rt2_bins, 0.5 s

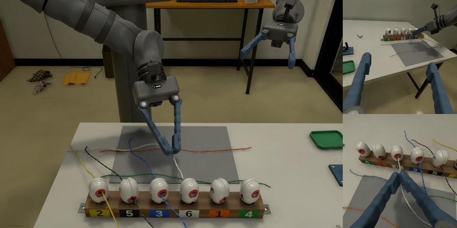R 664 -18 88, 77 5 -63, 6 -100 0, 0. L 444 334 161, 68 -68 -27, -71 -71 0, 124. Camera 1130 -154 520, -79 23 -57, 28 96 0

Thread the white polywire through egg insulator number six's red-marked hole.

0 141 130 127 128 128 128 255 128 128 128 128 128 128 0
